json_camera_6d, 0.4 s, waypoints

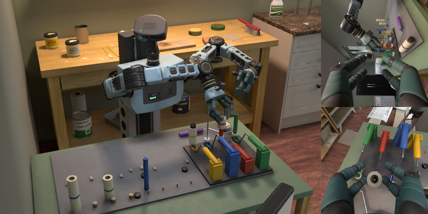R 269 41 1640, 39 91 -15, -83 27 -49, 42, tips 18 -29 131, 19 29 131, -19 22 131, -19 -23 131. L 391 -107 1865, -48 42 -77, 0 88 48, 34, tips 18 26 131, 19 -25 130, -19 -25 131, -19 25 131. Base. Camera 950, -1 -89 -46
{"right": {"position": [0.269, 0.041, 1.640], "rotation": [0.410, -0.314, -0.857, -0.826, 0.271, -0.494], "gripper": 0.042, "thumb": [0.018, -0.029, 0.131], "index": [0.019, 0.029, 0.131], "middle": [-0.019, 0.022, 0.131], "ring": [-0.019, -0.023, 0.131]}, "left": {"position": [0.391, -0.107, 1.865], "rotation": [-0.878, -0.224, 0.423, 0.005, 0.880, 0.475], "gripper": 0.034, "thumb": [0.018, 0.026, 0.131], "index": [0.019, -0.025, 0.130], "middle": [-0.019, -0.025, 0.131], "ring": [-0.019, 0.025, 0.131]}, "base": [0.000, 0.000, 0.000]}

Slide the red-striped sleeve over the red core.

{"right": {"position": [0.269, 0.051, 1.644], "rotation": [0.410, -0.313, -0.857, -0.826, 0.271, -0.494], "gripper": 0.042, "thumb": [0.018, -0.029, 0.131], "index": [0.019, 0.029, 0.131], "middle": [-0.019, 0.005, 0.125], "ring": [-0.019, -0.005, 0.125]}, "left": {"position": [0.391, -0.107, 1.865], "rotation": [-0.878, -0.224, 0.423, 0.005, 0.880, 0.476], "gripper": 0.035, "thumb": [0.018, 0.026, 0.131], "index": [0.019, -0.025, 0.130], "middle": [-0.019, -0.025, 0.131], "ring": [-0.019, 0.025, 0.131]}, "base": [0.000, 0.000, 0.000]}
